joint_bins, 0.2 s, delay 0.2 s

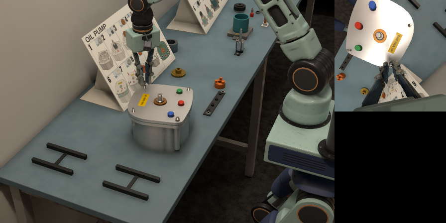R joints 9 34 10 91 -7 55 -139, 564 -17 172, 0 0 -100, 61 79 0, 14. Torso joints 387. Base. Camera -125 1283 1101, 34 -73 -59, -91 -42 -1

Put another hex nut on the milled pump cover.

128 129 128 129 128 126 128 13 128 128 128 128
